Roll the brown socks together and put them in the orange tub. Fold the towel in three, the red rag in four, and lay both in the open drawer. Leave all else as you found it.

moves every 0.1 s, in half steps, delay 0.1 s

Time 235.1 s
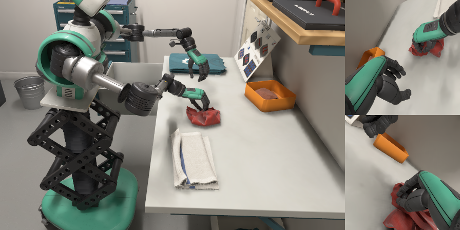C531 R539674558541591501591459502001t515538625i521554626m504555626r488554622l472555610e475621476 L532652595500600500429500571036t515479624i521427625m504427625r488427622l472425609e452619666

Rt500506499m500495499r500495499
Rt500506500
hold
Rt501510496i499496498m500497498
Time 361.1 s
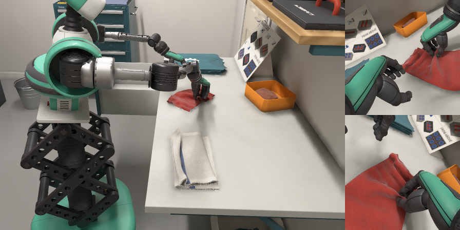C531 R536675589498600502561500579000t515538625i520552626m505551625r487547622l472548609e495606490 L511661620513597479401512494046t515484624i521423626m504423625r488422622l473420609e400617655

R505490495522490525500 L510508480507486506500
R508492494527488530500 L512510476507484506500
R508494494529488531500 L512510476507484504500
R507496496526490528500 L513512474509484506500
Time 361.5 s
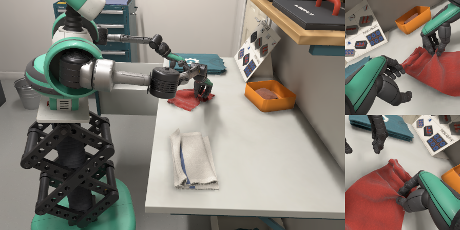C531 R536672589482597515557498582000t516538624i522552626m509552625r487547622l472548609e494612486 L513663617511598483401509485046t515484624i521423626m504423625r488422622l473420609e404621653

R503496497522492525500 L516514469510482509500
R501496498515494514500 L528520458513476512500
L534522449515472514500e587534455
L525514461511480511500
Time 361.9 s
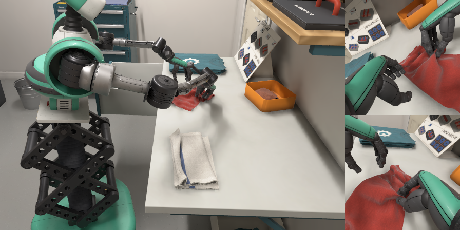C531 R536671588466590527553494585000t516538624i522552626m509552625r487547622l472548609e492619486 L516665612508599489403505475046t515484624i521423626m504423625r488422622l473420609e414627649

R500500500
hold
hold
hold
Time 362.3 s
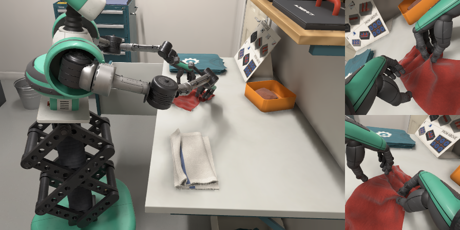C531 R536671588465589528552493585000t516538624i522552626m509552625r487547622l472548609e492619486 L520668607503600497407501464046t515484624i521423626m504423625r488422622l473420609e423629644

hold
hold
L505526491t500502500i500498500m500498500r500498500l500498500
L508550486
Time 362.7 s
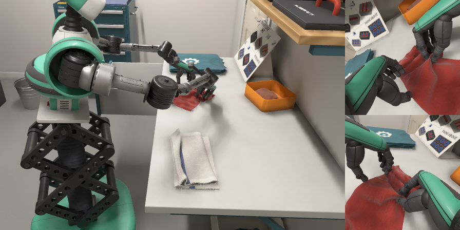C531 R536671588465589528552493585000t516538624i522552626m509552625r487547622l472548609e492619486 L520668607503600496407501464046t515484624i521423626m504423625r488422622l473420609e423629644

L507556488
L503542495
L501524498
hold
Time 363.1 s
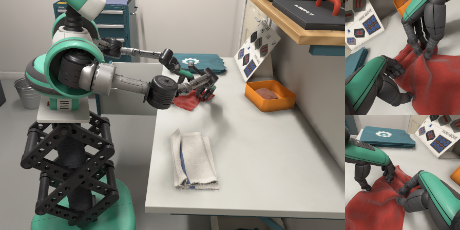C531 R536671588465589528552493585000t516538624i522552626m509552625r487547622l472548609e492619486 L521677605502600496407501464049t515485624i521421626m504421625r488421622l473418609e423633642

hold
hold
Lm500499501
L498508499t500497501i500503500m500502501r500503500l500501500
L498510499t500495500i500505500m500504500r500505500l500504500
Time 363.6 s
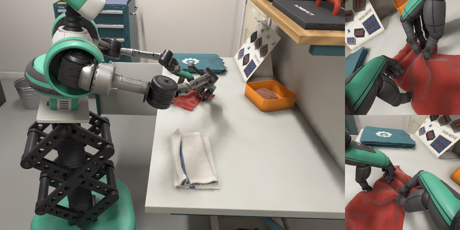C531 R536671588465589528552493585000t516538624i522552626m509552625r487547622l472548609e492619486 L521678605503600497407502464049t515485624i521421626m504421625r488421622l473418609e423633641

Li500505500m500505500r500505500
L498512499t500495500i500505500m500505500r500506500l500504500
Li500506500m500504500r500506500l500504500
Lt500495500i500506500m500504501r500506500
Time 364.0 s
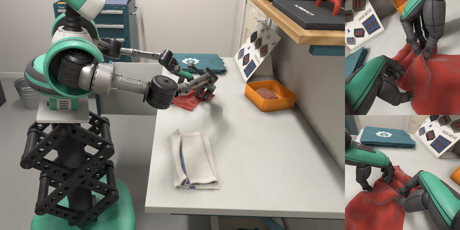C531 R536671588465589528552493585000t516538624i522552626m509552625r487547622l472548609e492619486 L521678604503600496407502464042t514484624i521426626m504426625r488427622l473423609e423633641

Li500506500m500504501r500506500l500504500
Lt501494500i500506500m500504501r500506500l500504500
Lt501494500i500506500m500505500r500506500l500504500
Lt500494500i500506500m500505500r500506500l500504500
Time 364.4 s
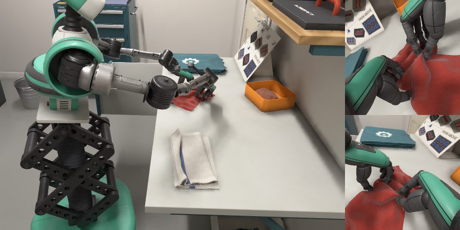C531 R536671588465589528552493585000t516538624i522552626m509552625r487547622l472548609e492619486 L521677604503600496407502464035t515482625i521433626m504432625r488435622l473428609e423633641

Lt500493499i500507499m500505500r500506500l500505500
Lt500493499i500507499m500504500r500506500l500505500
Lt500492500i500506500m500504501r500506500l500505500
Li500505500m500504501r500506500l500505500
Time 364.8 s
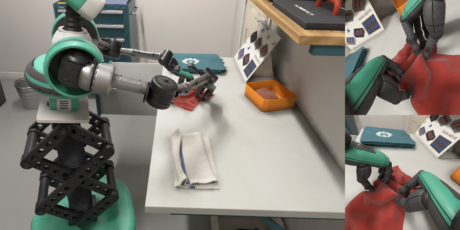C531 R536671588465589528552493585000t516538624i522552626m509552625r487547622l472548609e492619486 L521678604503600496407501464024t515478624i521440625m504438625r488442622l473433610e423633641

Lt500493500i500505500m500504501r500506499l500506500
Lt500492499i500506499m500505500r500506499l500506500
Lt500491499i500506500m500505500r500506500l500506500
Lt500491499i500505500m500504500r500505500l500506500
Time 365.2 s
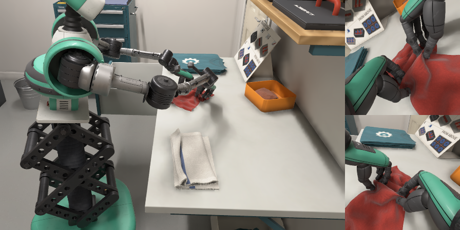C531 R536671588465589528552493585000t516538624i522552626m509552625r487547622l472548609e492619486 L521677604503600496407501464014t515474625i521446625m504444625r487449621l472440610e423633641

Lt500492500i500505500m500504501l500506500
Lt500493500i500505499m500504501l500506500
Lt500493500m500504501l500506500
Lt500491499m500505500
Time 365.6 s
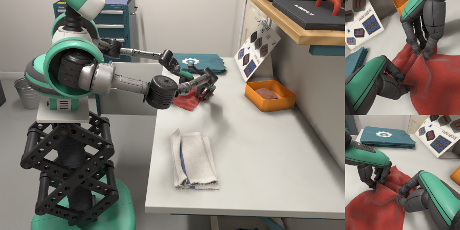C531 R536671588465589528552493585000t516538624i522552626m509552625r487547622l472548609e492619486 L521677604503600496407502464003t515468625i521451625m504449625r487453621l472447610e423633641

L499512502t500490499m499500500
R502498501 L499502502t502478493i499509496m500504498
R502496501 L499488502t504463483i498518491m501509495
R502494501 L501476502t506453472i496526486m502514493
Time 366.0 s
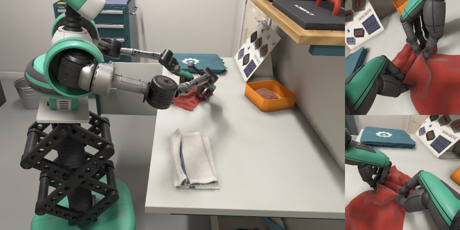C531 R536671588465589528552493585000t516538624i522552626m509552625r487547622l472548609e492619486 L521677604502600496407501464000t515465626i521450625m504450626r487453621l472451610e423633641

R500490500 L500466500
R498482499499500498500 L498460499497502497500
R496472499496502493500 L499454502493502494500t506455473
R494456498493504488500e514458477 L499444504488504491500
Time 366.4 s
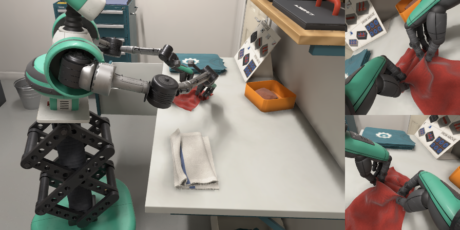C531 R536668588466590527552493585000t516538624i522552626m509552625r487547622l472548609e493618486 L521670605504600495406502465000t516463625i522450626m503451626r487453621l472451610e423632642

R493444496491506481500 L498436506485508486500t506454473m503514492e477476525
R493434494489506478500 L498430506481508485500e472472528
R491428494489506478500 L499426504481508485500
R490418491493510486500 L499418498486512490500
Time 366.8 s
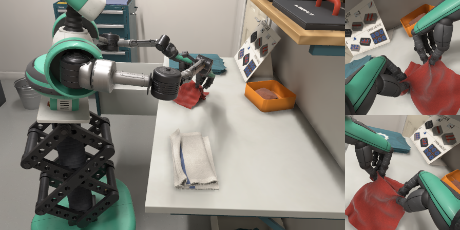C531 R536657587480595523555492583000t516538624i522552626m509552625r487547622l472548609e496608480 L522657605513598484405507468000t516462625i522449626m503452626r487453621l472451610e419627647

R490408485497516495500 L500406492493518496500
R487400480498520499500 L501398490498520499500
R487402480500518500500e497442472 L501402488500518500500
R491436487500512500500 L500436492500512500500
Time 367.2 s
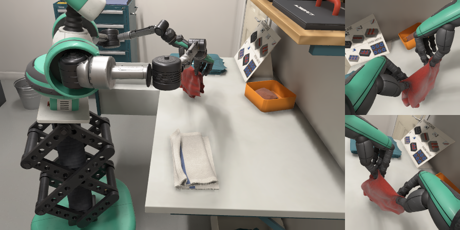C531 R534640585487597522562491578000t516538624i522552626m509552625r487547622l472548609e496596475 L522640604514597478403509478000t516461625i522448626m503452626r487453621l472451610e420622649

R497474495 L499474498
R498500499
hold
L500500500
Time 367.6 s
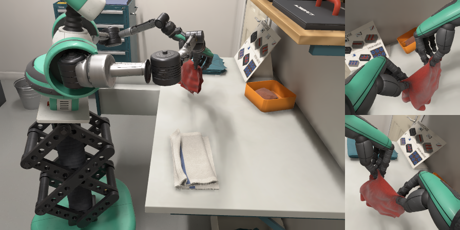C531 R533632583488597523566491574000t516538624i522552626m509552625r487547622l472548609e496591473 L522632603513597477402509483000t516461625i522448626m503452626r487453621l472451610e422620649

hold
hold
hold
hold
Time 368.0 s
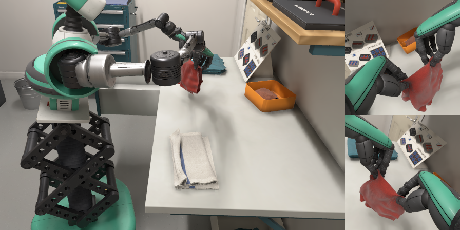C531 R533632583488597523566491574000t516538624i522552626m509552625r487547622l472548609e496591473 L522632603513597477402509483000t516461625i522448626m503452626r487453621l472451610e422620649

hold
hold
hold
hold
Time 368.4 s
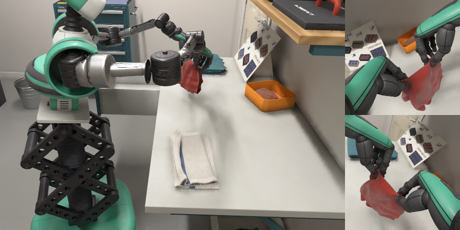C531 R533632583488597523566491574000t516538624i522552626m509552625r487547622l472548609e496591473 L522632603513597477402509483000t516461625i522448626m503452626r487453621l472451610e422620649

hold
hold
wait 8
B500500501
B501500506
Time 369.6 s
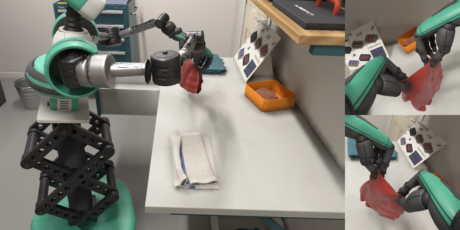C531 R533632583488597523566491574000t516538624i522552626m509552625r487547622l472548609e496591473 L522632603513597477402509483000t516461625i522448626m503452626r487453621l472451610e422620649

B503499514
B506498523
B508498532
B509498539
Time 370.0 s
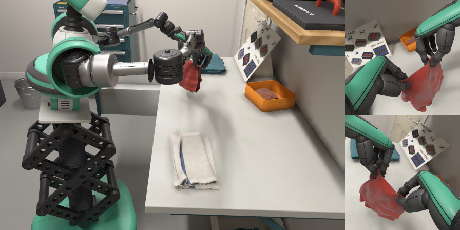C531 R532632587487597523564491576000t516538624i522552626m509552625r487547622l472548609e499591476 L520632606513597478402509481000t516461625i522448626m503452626r487453621l472451610e419620650

B510498546
B512497553
B514497561
B515496566
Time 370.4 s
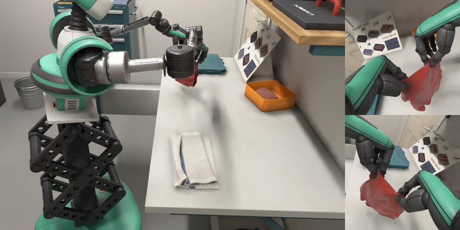C531 R527632605484597521553491584000t516538624i522552626m509552625r487547622l472548609e509591490 L513632623516597480406509467000t516461625i522448626m503452626r487453621l472451610e407620652

R502500501 B517496571
B518496576
B519497580
B519497583
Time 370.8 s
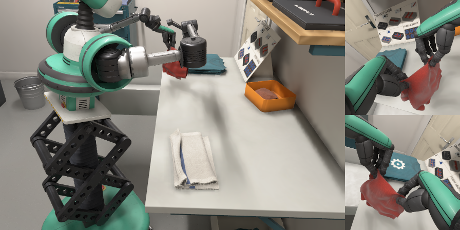C531 R516632630480597517535491593000t516539624i522552626m509552625r487547622l472548609e521591514 L499632645520597483414509449000t516461625i523448626m503452626r487453621l472451610e389620652

B519496585
B520496587
B520496588
B520496588
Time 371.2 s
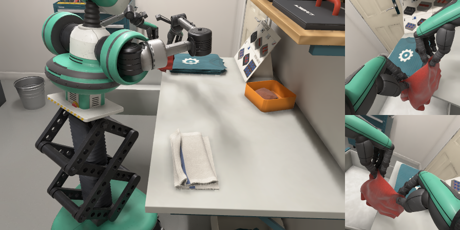C531 R499632654477597512515491598000t516539624i522552626m509552625r487547622l472548609e529591546 L478632665523597488427509432000t516461625i523448626m503452626r487453621l472451610e367620648

B520496587
B520496585
B519496583
B518496579
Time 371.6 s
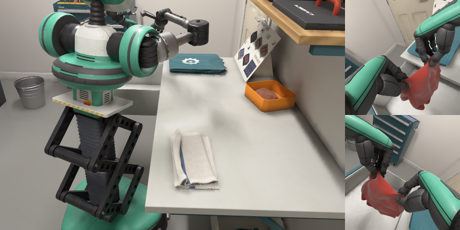C531 R469632679475597506487491599000t516539624i522552626m509552625r487547622l472548609e529591579 L446632684526597495449509415000t516460624i523448626m503452625r487453621l472451610e347620638

B517496575
B516496570
B515497565
B514497559
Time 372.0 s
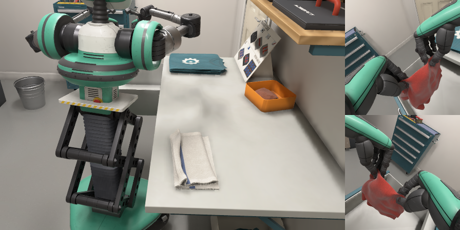C531 R441632692474597500466491593000t516539624i522552626m509552625r487547622l472548609e522591608 L419632692526597500469509405000t516460624i523448626m503453625r487453621l472451610e331620625

B512497553
B510497546
B509498538
B507498530
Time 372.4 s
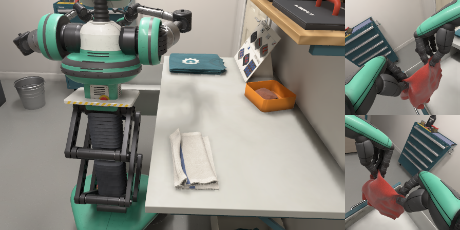C531 R420632698474597496451491587000t516539624i522552626m509552625r487547622l472548609e513591627 L398632694526597504484509402000t516460624i523448626m503453625r487453621l472451610e322620614

B505499521
B503499513
hold
hold
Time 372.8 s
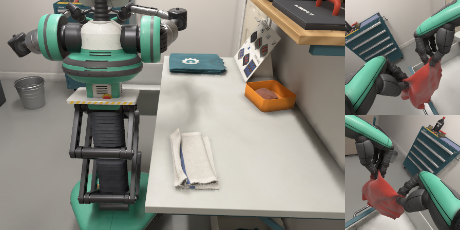C531 R412632699475597494446491584000t516539624i522552626m509552625r487547622l472548609e508591634 L390632693525597506490509401000t516460624i523447626m503453625r487453621l472451610e319620609

hold
hold
hold
hold
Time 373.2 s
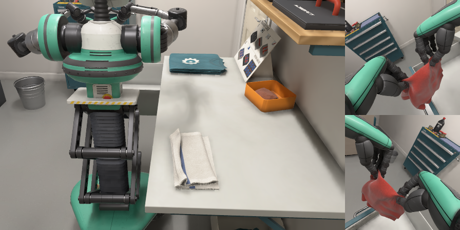C531 R411632699475597494446491583000t516539624i522552626m509552625r487547622l472548609e508591635 L389632693525597506490509401000t516460624i523447626m503453625r487453621l472451610e319620609

hold
hold
hold
E498505
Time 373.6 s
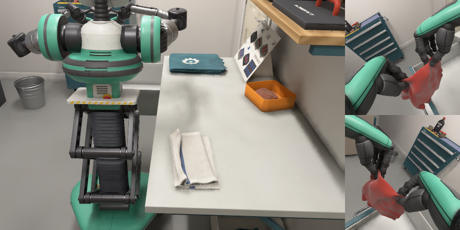C531 R411632699475597494446491583000t516539624i522552626m509552625r487547622l472548609e508591635 L389632693525597506490509401000t516460624i523447626m503453625r487453621l472451610e319620609

E493521
E488536
E487539
hold
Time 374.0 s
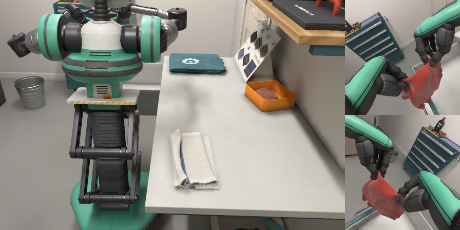C531 R411632699475597494446491583000t516539624i522552626m509552625r487547622l472548609e508591635 L389632693525597506490509401000t516460624i523447626m503453625r487453621l472451610e319620609

hold
hold
hold
hold
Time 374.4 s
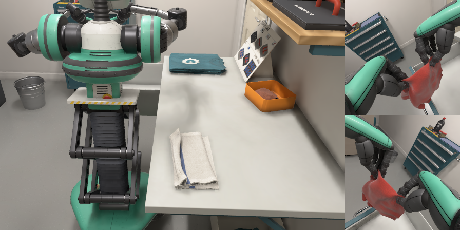C531 R411632699475597494446491583000t516539624i522552626m509552625r487547622l472548609e508591635 L389632693525597506490509401000t516460624i523447626m503453625r487453621l472451610e319620609

hold
hold
R535514474502508500500 L533514482492508500500
R569528448504516500500 L566528466484516499500
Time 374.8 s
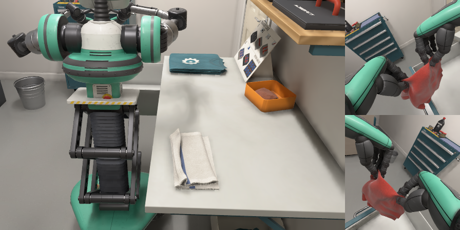C531 R411632699475597494446491584000t516539624i522552626m509552625r487547622l472548609e508591635 L389632693525597506490509401000t516460624i523447626m503453625r487453621l472451610e319620609

R588536433506520500500 L588536455480520499500
R588536433504520500500 L588534455480520499500
R586538433504520498500 L584536455478520499500
R583538435504518498500e577510438 L580538457478520499500
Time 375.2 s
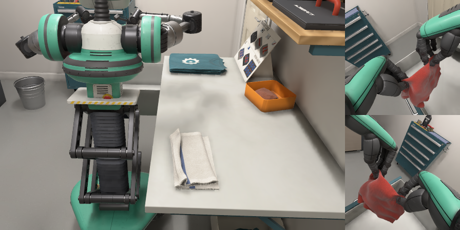C531 R429640686474597502458487590000t516539624i522552626m509552625r487547622l472548609e526593626 L407640684526596489476495403000t516460624i523447626m503453625r487453621l472451610e325623614

R579544436504518498500 L578542458480518501500
R571550436502516496500 L572550454482516501500
R557566437500512494500 L557564451486510503500
R543580442498506492500 L543580448488502507500e518524497
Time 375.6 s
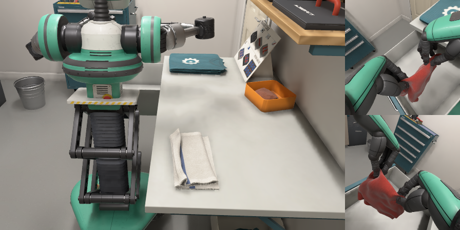C531 R443648675476597507468485594000t516539624i522552626m509552625r487547622l472548609e540596613 L420648675523594474466483408000t516460624i523447626m503453625r487453621l472451610e334628620

R533588442496504492500 L535588446488500509500
R529588444495504490500 L531590448488500509500
R525588451495504490500 L527588452490500509500
R522586461496504492500e502528492 L524586461492498508500
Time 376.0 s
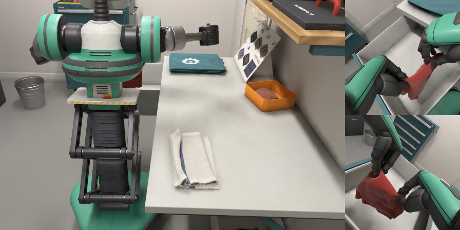C531 R452667661483598506472489595000t516539624i522552626m509552625r487547622l472548609e545603606 L429668663517592464466472410000t516460624i523447626m503453625r487453621l472451610e338634619

R513580475496504494500e492524504 L515582475494498508500
R503576490496504494500 L505576490494498508500
R500574498496504494500 L500572498496500506500
R500574502496504494500 L500574502496500506500
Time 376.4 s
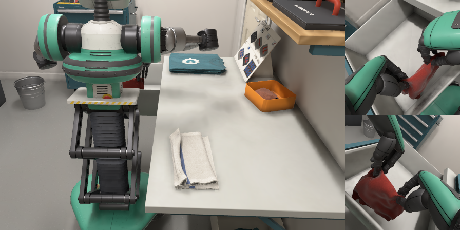C531 R454682657486599504474493596000t516539624i522552626m509552625r487547622l472548609e545609606 L431682658512591461468466411000t516460624i523447626m503453625r487453621l472451610e342639617

R501566512496502494500 L501568514496500506500
R499560526494502496500 L501560526496498504500
R500556538494500498500e473514528 L500556536496500502500
R500552544494500498500e472512530 L498554542496500502500
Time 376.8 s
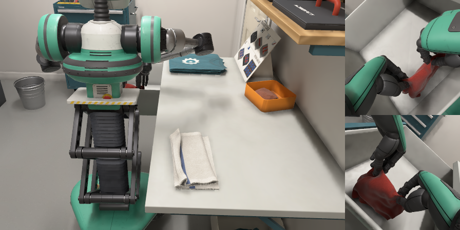C531 R454698661490599500476498597000t516539624i522552626m509552625r487547622l472548609e540615610 L432698662509590458470462412000t516460624i523447626m503453625r487453621l472451610e346643616

R503548548496500498500e471512528 L501548548
R503548550e471516524 L501546550
R503546552e469516522 L501544552500500500500
R501544552 L501542554
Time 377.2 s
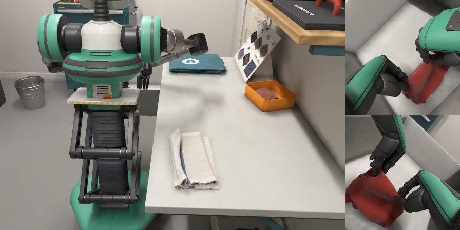C531 R454708671491600497475501597000t516539624i522552626m509552625r487547622l472548609e534618616 L432708671508589456470460413000t516460624i523447626m503453625r487453621l472451610e353644618

R501540552500500500500 L501540554
R501538552 L501538552
R503534548 L501534548
R502530544 L501528546
